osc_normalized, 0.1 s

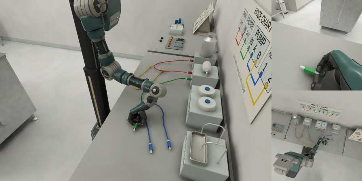R 369 -380 -3, 14 -50 -86, -99 -4 -13, 0, tips 18 37 105, 19 54 106, 6 44 68, -10 40 61, -21 40 55. Base. Camera 544 -885 687, -25 73 -64, 95 32 -2

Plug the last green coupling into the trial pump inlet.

[0.000, 0.000, 0.000, 0.000, 0.000, 0.000, 1.00, 0.002, 0.017, -0.007, 0.006, -0.013, -0.006, 0.000, 0.000, 0.000, 0.000, 0.006, -0.006, -0.004, -0.002, -0.009, 0.000, 0.000, 0.000]
